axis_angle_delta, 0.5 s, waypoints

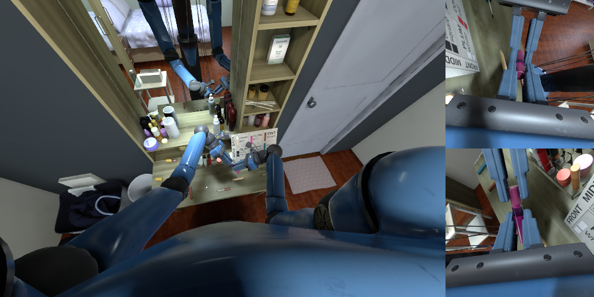R 431 -149 140, 8 79 -61, 84 -38 -39, 15. L 457 -118 163, -54 -55 -64, -84 39 38, 15. Base. Camera 98 -13 893, 52 -10 -85, -19 -98 0

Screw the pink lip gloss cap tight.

right position: 0.3 0.1 0.2; rotation: 0.56 0.16 0.81 0.1; gripper: 0.0
left position: 0.1 0.1 0.1; rotation: 0.54 0.54 0.64 60.8; gripper: 0.0
base: 0.0 0.0 0.0
